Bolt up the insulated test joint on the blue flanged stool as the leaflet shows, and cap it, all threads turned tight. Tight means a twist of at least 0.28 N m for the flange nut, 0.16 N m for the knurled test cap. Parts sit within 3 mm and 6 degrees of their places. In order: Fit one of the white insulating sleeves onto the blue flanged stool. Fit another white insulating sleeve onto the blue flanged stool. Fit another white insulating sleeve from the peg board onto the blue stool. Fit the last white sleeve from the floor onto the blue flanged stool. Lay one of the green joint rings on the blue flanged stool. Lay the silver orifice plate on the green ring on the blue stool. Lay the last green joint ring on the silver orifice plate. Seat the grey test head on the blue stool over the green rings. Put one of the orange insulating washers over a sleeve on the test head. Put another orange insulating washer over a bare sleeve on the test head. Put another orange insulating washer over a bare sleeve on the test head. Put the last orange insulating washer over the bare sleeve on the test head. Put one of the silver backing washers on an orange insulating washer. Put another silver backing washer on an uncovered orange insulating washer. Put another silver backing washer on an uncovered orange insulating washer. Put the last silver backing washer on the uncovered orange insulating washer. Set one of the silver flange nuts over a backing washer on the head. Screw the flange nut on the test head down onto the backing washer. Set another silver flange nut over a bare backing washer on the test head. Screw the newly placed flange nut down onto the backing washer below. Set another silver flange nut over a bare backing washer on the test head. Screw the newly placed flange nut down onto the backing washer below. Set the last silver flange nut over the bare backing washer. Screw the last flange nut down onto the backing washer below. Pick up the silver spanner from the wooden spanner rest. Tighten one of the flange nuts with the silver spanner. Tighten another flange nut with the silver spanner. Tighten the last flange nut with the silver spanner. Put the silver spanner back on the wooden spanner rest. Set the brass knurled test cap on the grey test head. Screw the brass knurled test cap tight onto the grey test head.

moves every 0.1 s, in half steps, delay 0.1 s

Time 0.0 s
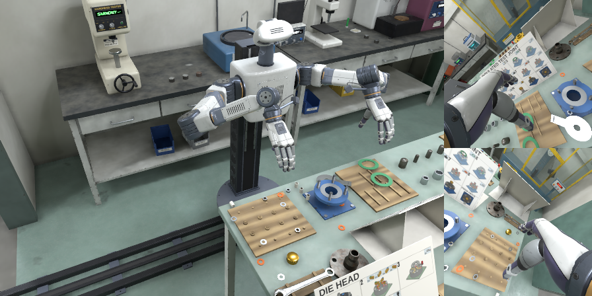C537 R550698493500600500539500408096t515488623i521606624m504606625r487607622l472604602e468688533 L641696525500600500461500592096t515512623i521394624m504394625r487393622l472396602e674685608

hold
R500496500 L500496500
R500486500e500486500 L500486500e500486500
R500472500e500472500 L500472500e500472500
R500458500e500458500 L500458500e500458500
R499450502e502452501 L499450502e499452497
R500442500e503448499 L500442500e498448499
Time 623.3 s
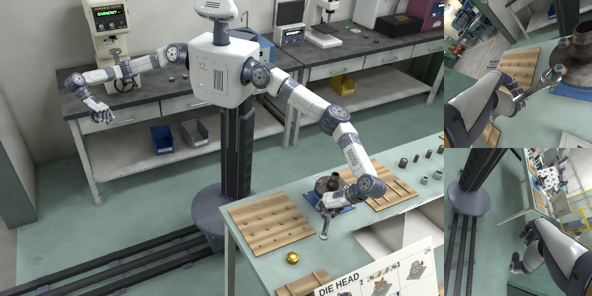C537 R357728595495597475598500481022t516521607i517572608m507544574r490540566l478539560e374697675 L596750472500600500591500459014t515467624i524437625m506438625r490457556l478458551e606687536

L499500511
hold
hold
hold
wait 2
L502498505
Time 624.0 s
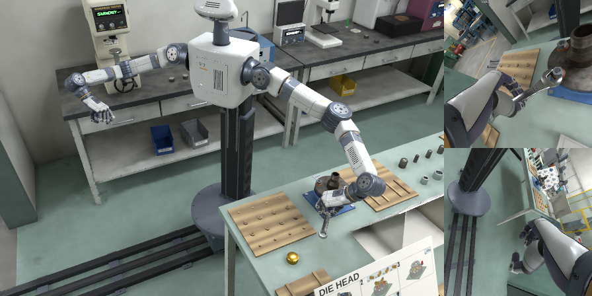C537 R357728595495597475598500481022t516521607i517572608m507544574r490540566l478539560e374697675 L596750473500600500591500459014t515467624i524438625m506438625r490457556l478458551e608685537

L502498510
L503498512
L501498512
L502498510
hold
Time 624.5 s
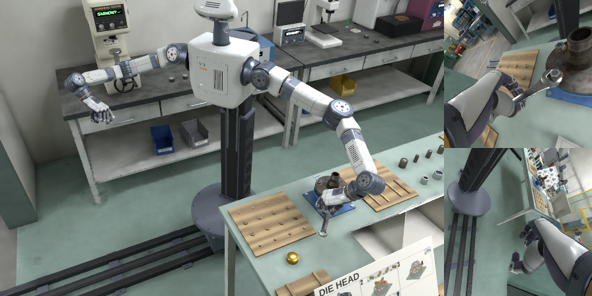C537 R357728595495597475598500480022t516521607i517572608m507544574r490540566l478539560e374697675 L596750475500600500591500459014t514467624i524438625m506438625r490457556l478458551e610683539

hold
hold
hold
L488500506500514500500
L478498509500526500500
L480498508500524500500
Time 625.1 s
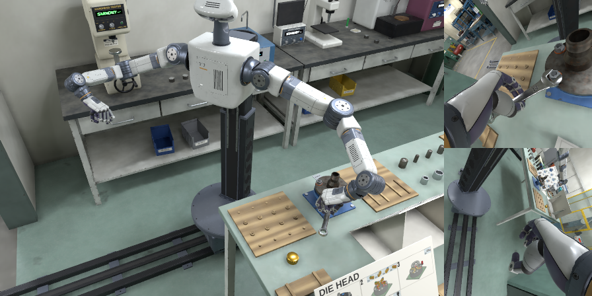C537 R357728595495597475598500481022t516521607i517572608m507544574r490540566l478539560e374697675 L596750476500600500589500455014t515467624i524438625m506438624r490457556l478458551e609684539

hold
L496498503
hold
Lm500508497
L494498504500506500500
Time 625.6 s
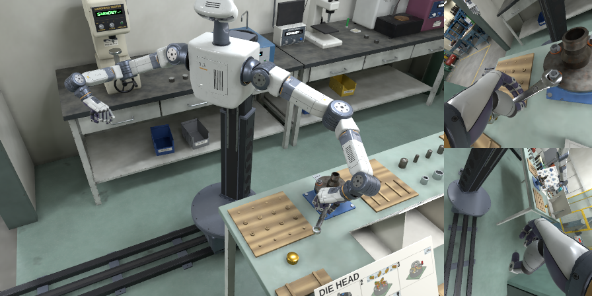C537 R357728595495597475598500481022t516521607i517572608m507544574r490540566l478539560e374697675 L594750477500600500585500448014t515468624i524438625m506438624r490457556l478458551e609684538

L485498508500518500500
L481498511500520500500
L488498507500514500500
hold
hold
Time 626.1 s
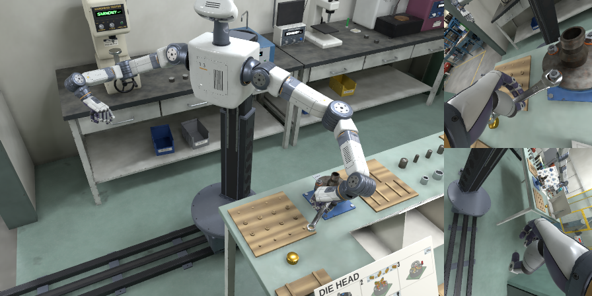C537 R357728595495597475598500481022t516521607i517572608m507544574r490540566l478539560e374697675 L592750478500600500580500440014t515468624i524438625m506438624r490457556l478458551e609684538

hold
L489500508500512500500
L482500514500522500500
L483498512500520500500
hold
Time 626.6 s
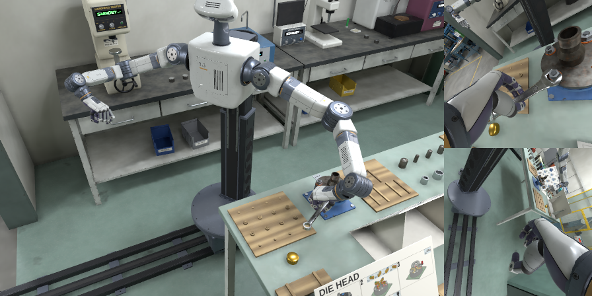C537 R357728595495597476598500480022t516521607i517572608m507544574r490540566l478539560e374697675 L590750479500600500573500432014t515468624i524438625m506438624r490457556l478458551e608685538

hold
hold
L491500509500512500500
L484498515500520500500
L485498513500518500500
hold
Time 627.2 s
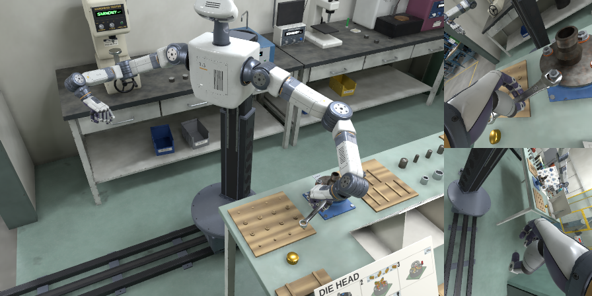C537 R357728595495597476598500480022t516521607i517572608m507544574r490540566l478539560e374697675 L588750481500600500567500425014t515468624i524438625m506438624r490457556l478458551e608685538

hold
hold
L491498509500512500500
L486498515500522500500
L486498515500520500500
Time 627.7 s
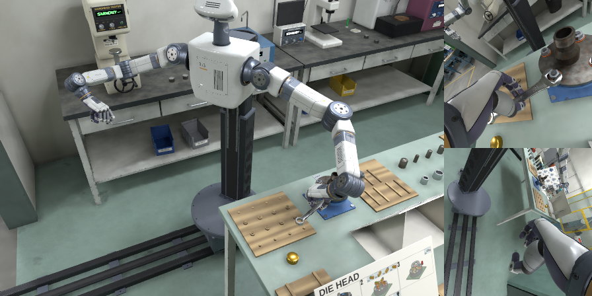C537 R357728595495597475598500481022t516521607i517572608m507544574r490540566l478539560e374697675 L587750482500600500562500421014t515468624i524438625m506438624r490457556l478458551e608685538

hold
hold
hold
L493498510500512500500
L488498516500522500500
L488498516500520500500
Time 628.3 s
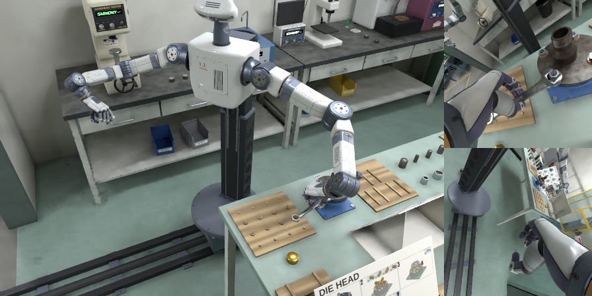C537 R357728595495597475598500481022t516521607i517572608m507544574r490540566l478539560e374697675 L586750484500600500555500417014t515468624i524438625m506438624r490457556l478458551e608685538

Lm500507498
hold
hold
L493498510500510500500
L490498517500520500500
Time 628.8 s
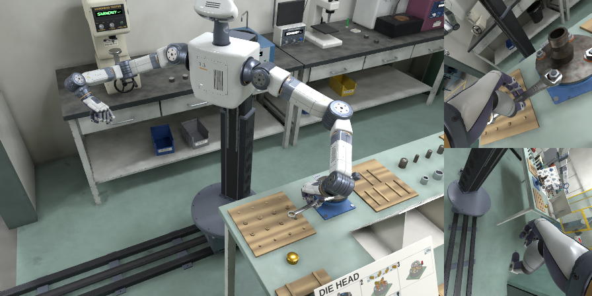C537 R357728595495597475598500481022t516521607i517572608m507544574r490540566l478539560e374697675 L584750485500600500547500412014t515468624i524438625m506438625r490457556l478458551e609684538

L490498517500520500500
hold
hold
hold
hold
L495498511500512500500
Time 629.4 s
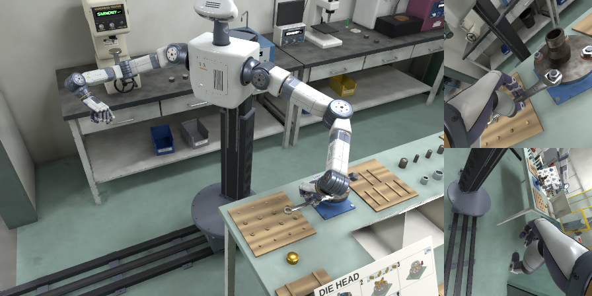C537 R357728595495597475598500481022t516521607i517572608m507544574r490540566l478539560e374697675 L583750488500600500538500408014t515468624i524438625m506438625r490457556l478458551e609683538

L491498518500522500500
L491498518
L495498511500508500500
hold
hold
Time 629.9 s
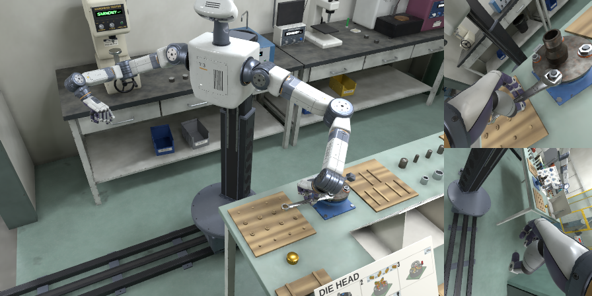C537 R357728595495597475598500481022t516521607i517572608m507544574r490540566l478539560e374697675 L582750490500600499529499404014t516468625i524438625m506439625r490457556l478458551e610682538

L497498512502512501500
L492498521500522500500
L493498519500518500500
L497498512500508500500
hold
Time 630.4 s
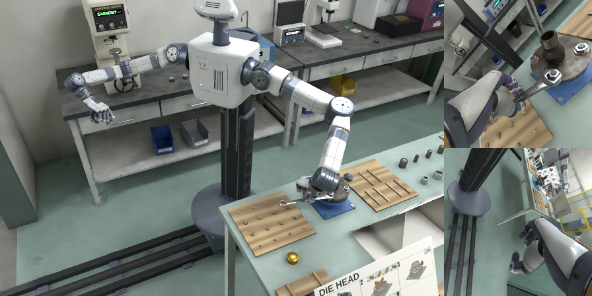C537 R357728595495597476598500481022t516521607i517572608m507544574r490540566l478539560e374697675 L581750492500600499519499402014t516468625i524438625m506439625r490457556l478458551e610681539

hold
L496500513500512500500
L494498522500520500500
L495498520500518500500
hold
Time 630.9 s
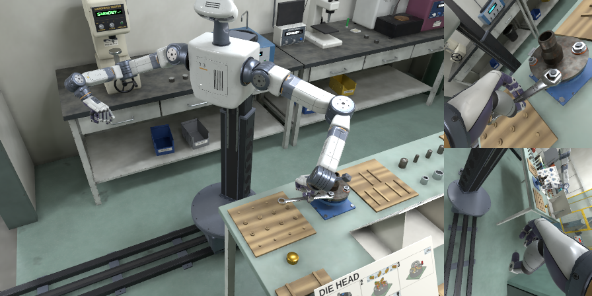C537 R357728595495597476598500481022t516521607i517572608m507544574r490540566l478539560e374697675 L581750494500600499510499400014t516468625i524438625m506439625r490457556l478458551e611678539

hold
hold
L498498513500512500500
L497498521500520500500t501477491
L497498521501518498500
hold
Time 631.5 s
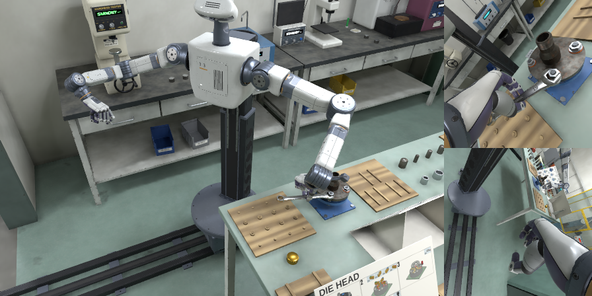C537 R357728595495597476598500481022t516521607i517572608m507544574r490540566l478539560e374697675 L580750496500600499501499400014t516468625i524438625m506439625r490457556l478458551e611676539

L499500506502502501500
hold
hold
L498498513500510500500
L499498520500518500500
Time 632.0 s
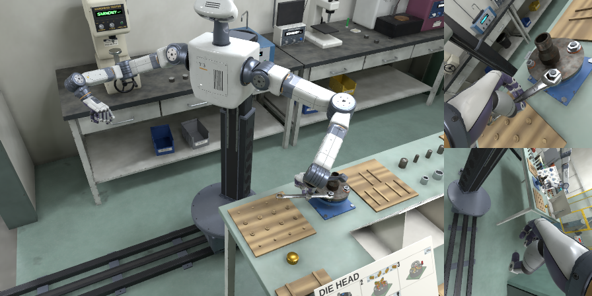C537 R357728595495597476598500481022t516521607i517572608m507544574r490540566l478539560e374697675 L580750497500600500499500400014t515469624i524439625m506439625r490457556l478458551e611676539

L498498517500516500500
L499498511
hold
hold
hold
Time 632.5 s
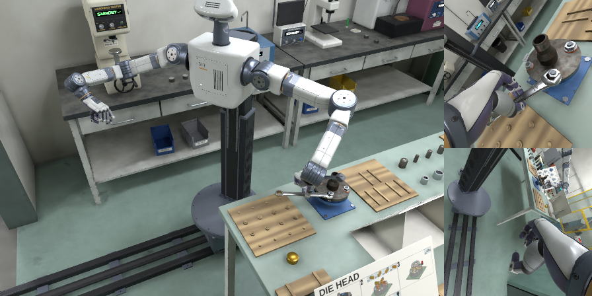C537 R357728595495597476598500481022t516521607i517572608m507544574r490540566l478539560e374697675 L580750499500600500491500400014t515469625i524439625m506439625r490457556l478458551e612673539

L500498513500510500500
L500498518500518500500
L500498518501516498500
hold
hold
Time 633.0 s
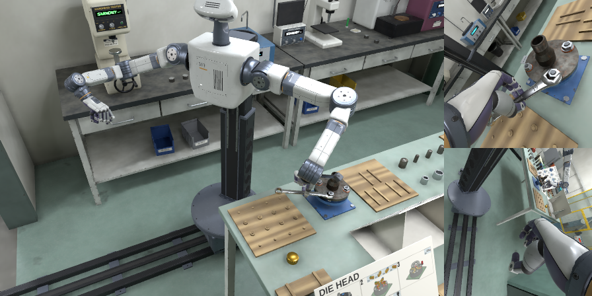C537 R356728595495597476598500480022t516521607i517572608m507544574r490540566l478539560e374697675 L580750501500600500482500402015t516469625i524439625m506439625r490457556l478458551e612670539

hold
L501498512500508500500
L502498519500516500500
L502498519500516500500t500476491m499505498
hold
hold
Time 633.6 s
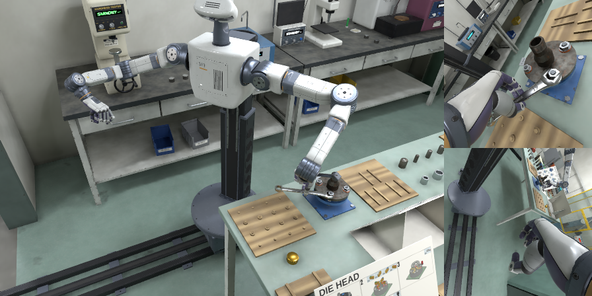C537 R356728595495597476598500480022t516521607i517572608m507544574r490540566l478539560e374697675 L580750503500600499474499403015t515469625i523439625m506439625r490457556l478458551e612665538

hold
L501498512502508501500
L503498517502516501500
L503498517500514500500
hold
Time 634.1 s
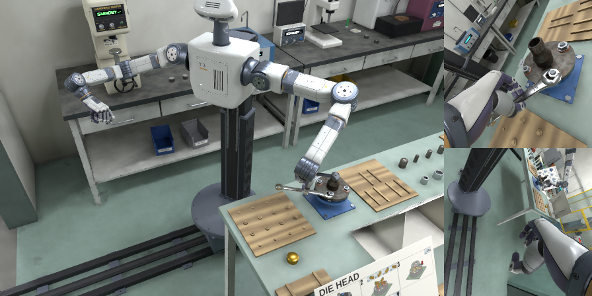C537 R357728595495597476598500481022t516521607i517572608m507544574r490540566l478539560e374697675 L581750504500600500470500405015t515469625i523439625m505439625r490457556l478458551e611663537

hold
hold
L501500512503508499500
L503498517503514499500
L503498517500512500500
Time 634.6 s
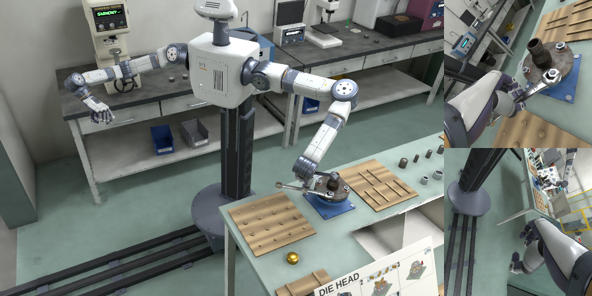C537 R357728595495597476598500481022t516521607i517572608m507544574r490540566l478539560e374697675 L581750506500600500463500407015t515469625i523439625m505439625r490457556l478458551e611660537

L501498512500506500500
hold
hold
hold
L498498499500492500500
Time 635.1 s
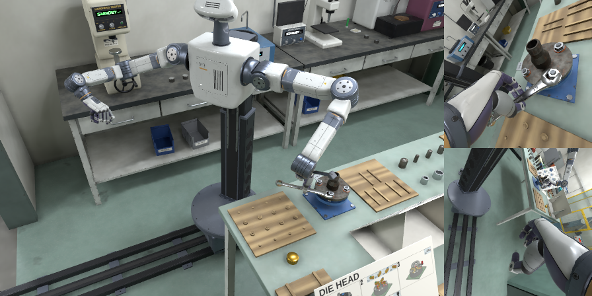C537 R357728595495597476598500481022t516521607i517572608m507544574r490540566l478539560e374697675 L581750506500600500461500408015t515469625i523439625m505439625r490457556l478458551e611658537

L496498494500486500500
L493498492500486500500t499475491
L490500493500492500500
L487500496500494500500
L488498497t500478492m500508497
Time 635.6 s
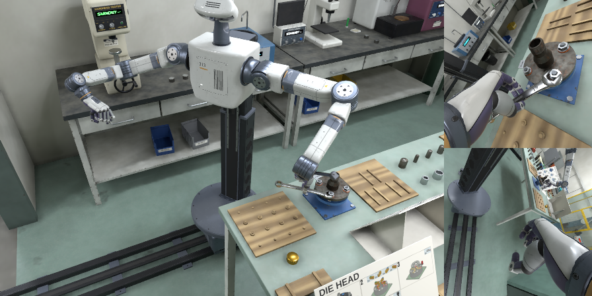C537 R357728595495597475598500481022t516521607i517572608m507544574r490540566l478539560e374697675 L580750505500600500469500405014t514467624i524437625m506437625r490457556l478458551e612665538

L490498497
hold
hold
hold
L489498495500496500500
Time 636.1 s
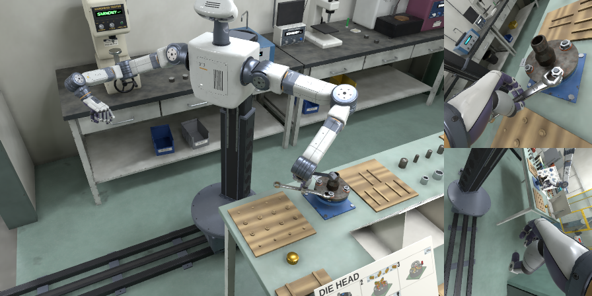C537 R357728595495597475598500481022t516521607i517572608m507544574r490540566l478539560e374697675 L579750505500600500470500405014t514467624i524437625m506437625r490457556l478458551e612667538

L481496489500490500500
L482498478500478500500
L492498465498468499500
L499500460500460500500t503479492i498511496m500511496e487542494
L502500459500460500500e487522489
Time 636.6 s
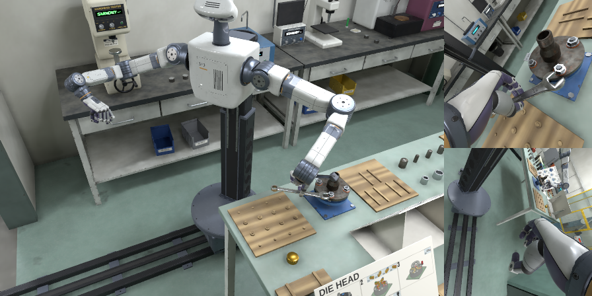C537 R357728595495597475598500481022t516521607i517572608m507544574r490540566l478539560e374697675 L576750499500600500489500401014t512466624i524438625m506436626r490457556l478458551e611680539

L502500459500458500500e487518489
L505500458498458499500t505479492m499511495
L509498458500458500500
L515498460500460500500e487530496
L518498462500460500500
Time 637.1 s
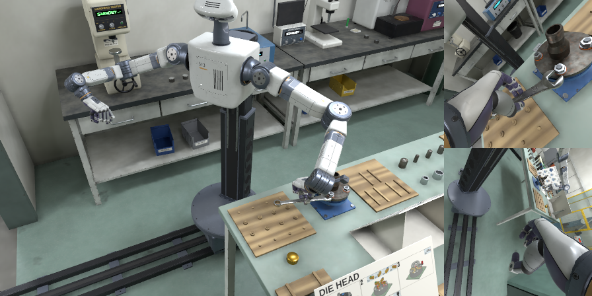C537 R356728595495597475598500480022t516521607i517572608m507544574r490540566l478539560e374697675 L577750489500600500522500402014t513466624i523437625m506436625r490457556l478458551e608685537

L518500462498458499500
L518498462498458499500
L522498464498458499500
L527498466500460500500
L530500470500460500500
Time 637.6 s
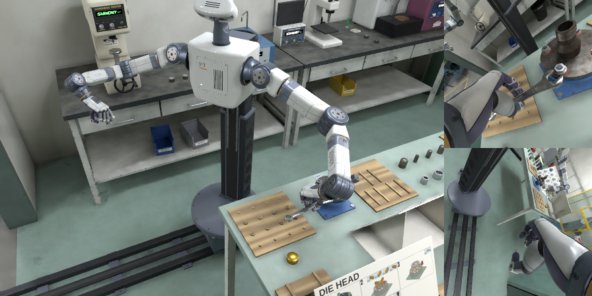C537 R356728595495597475598500481022t516521607i517572608m507544574r490540566l478539560e374697675 L583750480500600500557500418014t513466624i523437625m506436625r490457556l478458551e604690535

L532500471498460499500
L531498473498458499500
L533498474498458499500t505479492
L535498477500458500500
L538498481500458500500
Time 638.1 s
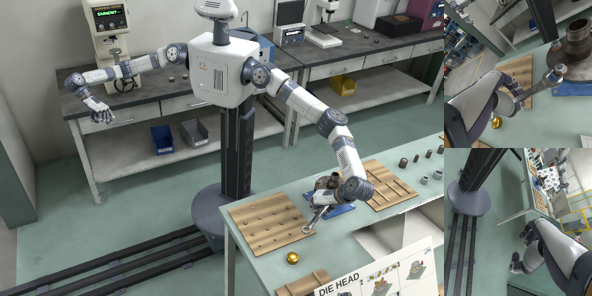C537 R357728595495597475598500480022t516521607i517572608m507544574r490540566l478539560e374697675 L591750473500600500582500443014t515467624i523437625m506437625r490457556l478458551e603690534

L541498484500460500500
L542498487498460499500
L542500487498458499500
L540498490500458500500
L543498494500458500500
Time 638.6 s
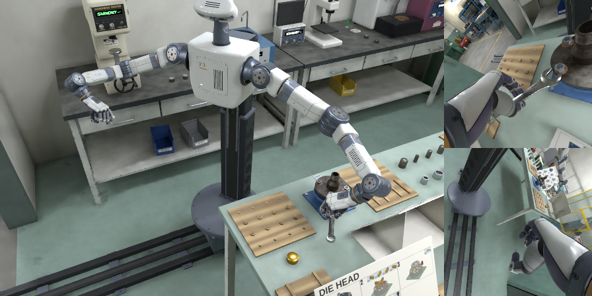C537 R357728595495597475598500480022t516521607i517572608m507544574r490540566l478539560e374697675 L600750470500600500596500471014t515467624i523437625m506437625r490457556l478458551e605689535

L543498498500460500500
L544500501498460499500
L542498505500458500500e529478532
L541498506500460500500t502479492i499512496
L536498504500466500500
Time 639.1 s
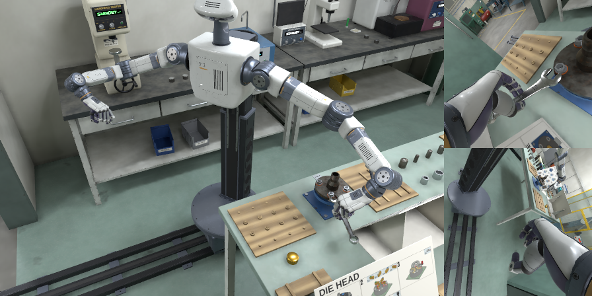C537 R357728595495597475598500481022t516521607i517572608m507544574r490540566l478539560e374697675 L612750470500600500600500509014t515467624i523437625m506437625r490457556l478458551e612685542

L525500503498476499500
L513500500
L504500500500496500500
hold
hold
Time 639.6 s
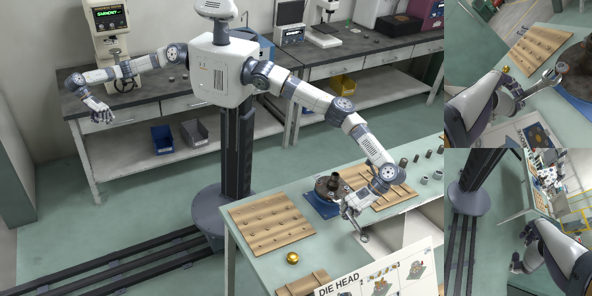C537 R357728595495597475598500480022t516521607i517572608m507544574r490540566l478539560e374697675 L615750470500600500598500520014t515467624i524437625m506437625r490457556l478458551e613684545

hold
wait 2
L498500508501496498500
L496500513501494498500
L494498517
L494496513
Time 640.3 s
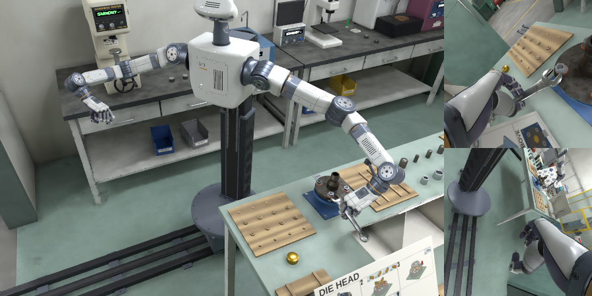C537 R357728595495597475598500481022t516521607i517572608m507544574r490540566l478539560e374697675 L614750472501600500597499523014t515467624i524437625m506437625r490457556l478458551e615684549

L496498509
hold
hold
hold
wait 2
L496498503e503494504
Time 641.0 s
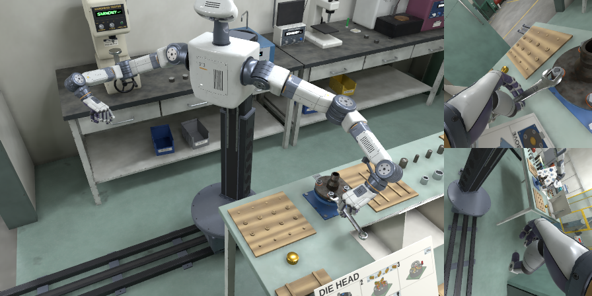C537 R357728595495597475598500481022t516521607i517572608m507544574r490540566l478539560e374697675 L614750473500600500597500523014t515467624i524437625m506437625r490457556l478458551e616685550

L494498508e506496510
L495498511
L495498511
L497498507
hold
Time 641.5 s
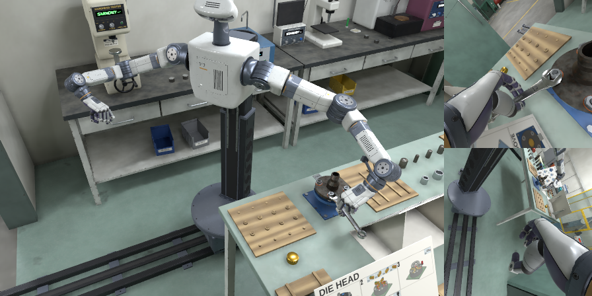C537 R357728595495597475598500481022t516521607i517572608m507544574r490540566l478539560e374697675 L613750475500600500597500523014t515467624i524437625m506437625r490457556l478458551e617685553

hold
hold
L487500498500514500500
L476498495500526500500
L478498494500524500500
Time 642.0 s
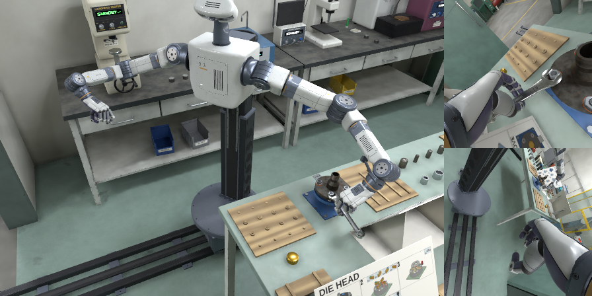C537 R357728595495597475598500481022t516521607i517572608m507544574r490540566l478539560e374697675 L611750475501600500599499515014t515468624i524438625m506439624r490457556l478458551e616684550

Lt502477492i498510497m500507498
hold
L494496499
hold
L490498497499504502500
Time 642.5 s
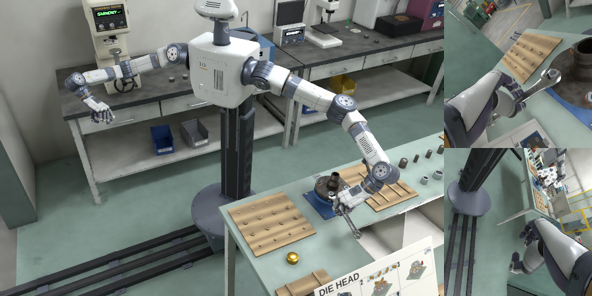C537 R357728595495597475598500481022t516521607i517572608m507544574r490540566l478539560e374697675 L610750474501600500599499510015t516470625i523439625m506440625r490457556l478458551e616683549

L486498498499510502500
L486496498500512500500
L488496497
Lt500475491i499508497m500504498
hold
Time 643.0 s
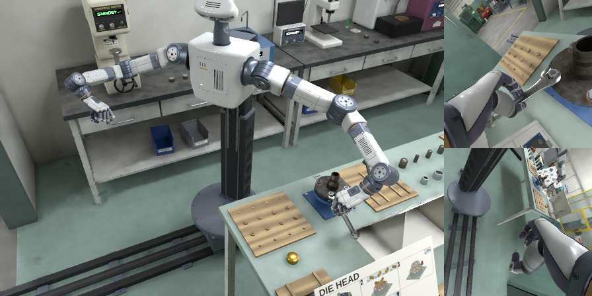C537 R357728595495597475598500481022t516521607i517572608m507544574r490540566l478539560e374697675 L609750474501600501600499505015t516470625i523440625m506441625r490457556l478458551e615683547

hold
L496498498499496502500
L500498500499492502500
L504498500499488502500
L509498500500486500500
L511498496498488499500
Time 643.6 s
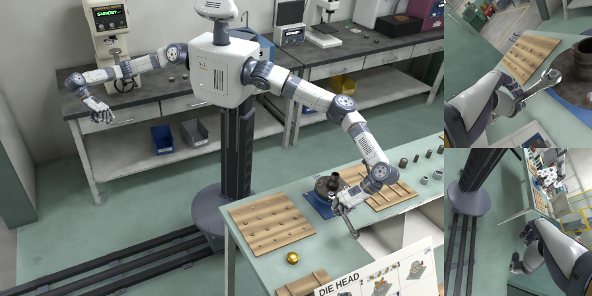C537 R357728595495597475598500480022t516521607i517572608m507544574r490540566l478539560e374697675 L610750474500600500599500510014t515468624i523438625m506439625r490457556l478458551e616684549

L508498493498492499500m500508497
L506498492
L506498492500496500500
Le500490491
hold
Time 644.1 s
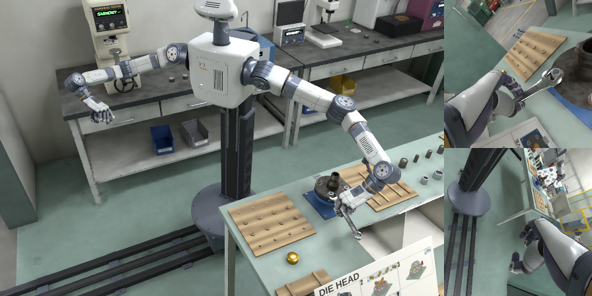C537 R357728595495597475598500480022t516521607i517572608m507544574r490540566l478539560e374697675 L612750473500600500599500516014t514467624i523438625m507437625r490457556l478458551e616684548

hold
hold
L502498492500502500500
L505492485
L502470486500504500500
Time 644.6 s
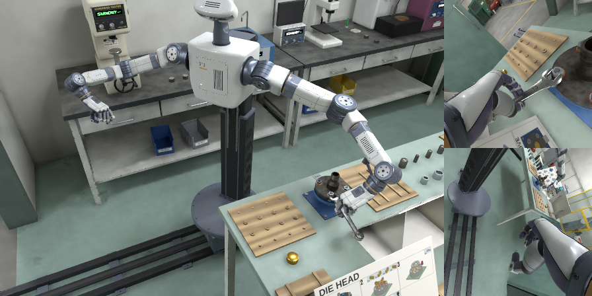C537 R357728595495597475598500480022t516521607i517572608m507544574r490540566l478539560e374697675 L612749471500600500599500516014t514467624i523437625m507437625r490457556l478458551e615682546

L492452498500508500500
L471446519500516500500t503478492m499510496
L451452537500524500500
L439468548500530500500
L431482551500534500500e513516533
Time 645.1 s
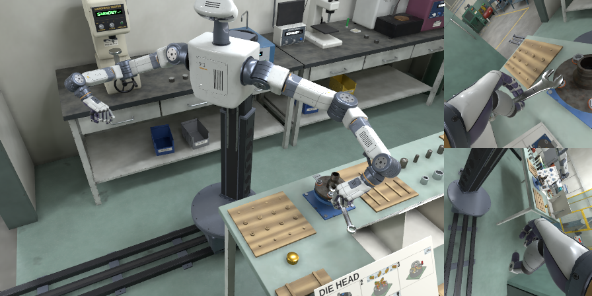C537 R357728595495597475598500481022t516521607i517572608m507544574r490540566l478539560e374697675 L606739475500600499600500503014t514467624i523438625m506437626r490457556l478458551e617681550

L431498551502534501500e509512527
L435510547502534501500e506508520
L451534537502534501500
L466552524502532501500
L483556512500526500500
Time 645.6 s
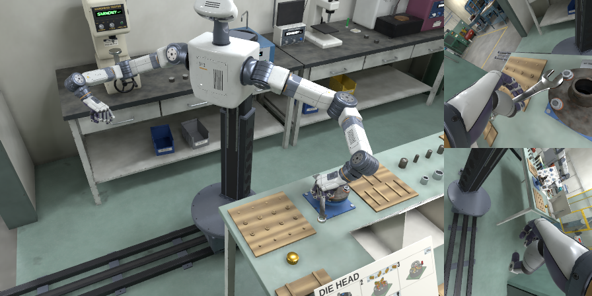C537 R356728595495597475598500481022t516521607i517572608m507544574r490540566l478539560e374697675 L591744487501600500596499472014t514467624i523438625m506437626r490457556l478458551e618684555

L494542504499518502500t504478492m499511495
L499522502
hold
hold
hold
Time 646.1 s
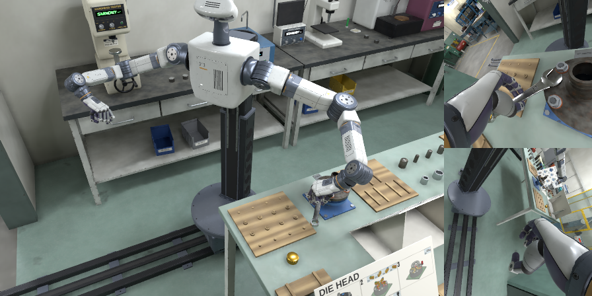C537 R357728595495597475598500481022t516521607i517572608m507544574r490540566l478539560e374697675 L590750487500600500593500464014t515467624i523437625m506437625r490457556l478458551e618684553

L500500500
hold
hold
hold
L495500506500502500500
L492500512500504500500
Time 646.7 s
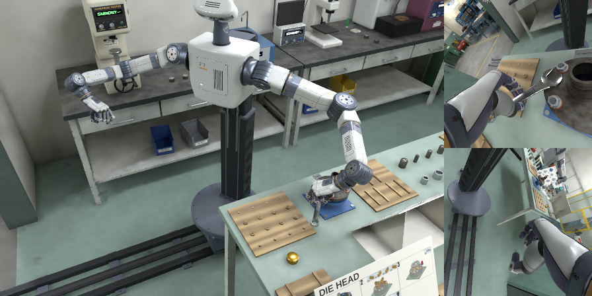C537 R357728595495597475598500481022t516521607i517572608m507544574r490540566l478539560e374697675 L590750487500600500593500464014t515467624i523437625m506437625r490457556l478458551e618684553

L494500517
L498500514
L500500513
L500498509
L501498507
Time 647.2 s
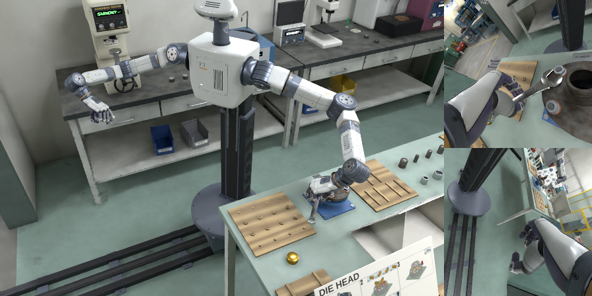C537 R357728595495597475598500480022t516521607i517572608m507544574r490540566l478539560e374697675 L589750490500600499593500463014t514467624i523438625m506437625r490457556l478458551e618686556

hold
hold
hold
hold
L502500492
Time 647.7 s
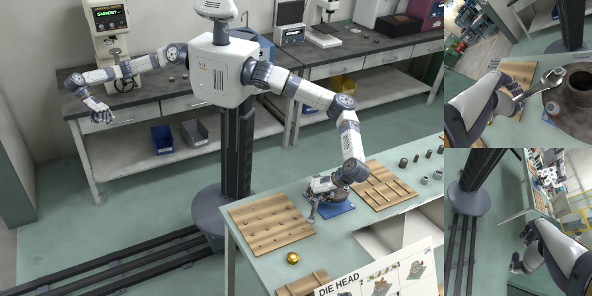C537 R356728595495597475598500480022t516521607i517572608m507544574r490540566l478539560e374697675 L589750490500600500593500463014t514467624i523438625m506437625r490457556l478458551e618686556

L501500480e494478471
L501498480e495478473
Le498488486
L499500497
hold
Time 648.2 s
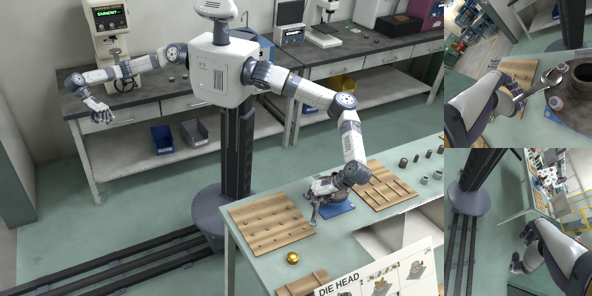C537 R357728595495597475598500481022t516521607i517572608m507544574r490540566l478539560e374697675 L589750488500600500593500463014t515467624i523437625m506438625r490457556l478458551e618683552

hold
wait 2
L505498503500496500500
L512498503500490500500
L516500508502484501500
L516498508500484500500
